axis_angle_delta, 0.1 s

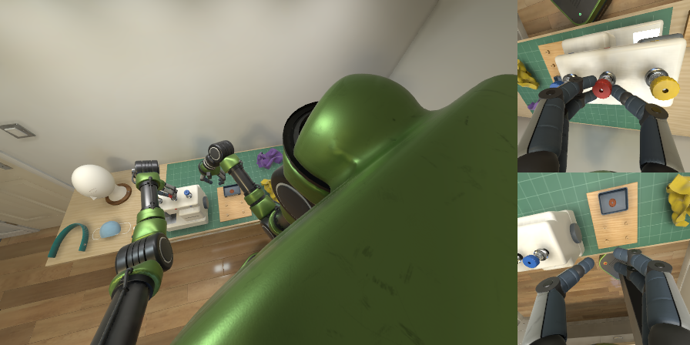R 496 -241 1092, 0 0 -100, -70 -72 0, 27, tips 0 -22 145, 12 22 147, -12 22 146. L 645 -62 1040, -20 -15 -97, 78 58 -25, 17, tips 0 18 144, 12 -18 146, -12 -16 146. Base. Camera 78 -56 1832, 33 -41 -85, -78 -62 0

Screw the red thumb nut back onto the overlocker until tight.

right position: 0.0 0.0 0.0; gripper: 2.7; thumb: 0.0 0.0 0.0; index: 0.0 0.0 0.0; middle: 0.0 0.0 0.0
left position: 0.1 0.1 0.1; rotation: 0.06 0.06 -1.00 1.0; gripper: 0.3; thumb: 0.0 -1.4 -0.6; index: 0.0 1.3 -0.4; middle: 0.0 1.2 -0.4
base: 0.0 0.0 0.0
